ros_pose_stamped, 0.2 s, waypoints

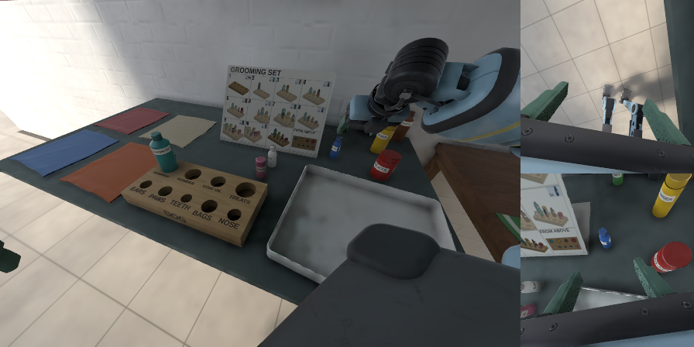R 423 -527 171, 43 -42 -80, -69 -72 0, 77. L 472 214 180, 0 0 -100, 0 -100 0, 110. Base. Head -35 41. Camera 216 -49 402, 61 -44 -66, -58 -81 0
right_pose: {position: {x: 0.4226, y: -0.5272, z: 0.1706}, orientation: {x: 0.880, y: -0.355, z: 0.292, w: 0.121}}
right_gripper: {position: 0.0766}
left_pose: {position: {x: 0.4718, y: 0.2143, z: 0.1802}, orientation: {x: 1.000, y: 0.000, z: 0.000, w: 0.000}}
left_gripper: {position: 0.1100}
base: {forward: 0.0000, left: 0.0000, turn_left: 0.000}
head: {pan: -0.619, tilt: 0.721}

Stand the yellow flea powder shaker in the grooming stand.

right_pose: {position: {x: 0.4107, y: -0.5696, z: 0.1670}, orientation: {x: 0.873, y: -0.375, z: 0.286, w: 0.126}}
left_pose: {position: {x: 0.4719, y: 0.2144, z: 0.1802}, orientation: {x: 1.000, y: 0.000, z: 0.000, w: 0.000}}
base: {forward: 0.0001, left: 0.0001, turn_left: 0.000}
head: {pan: -0.617, tilt: 0.721}
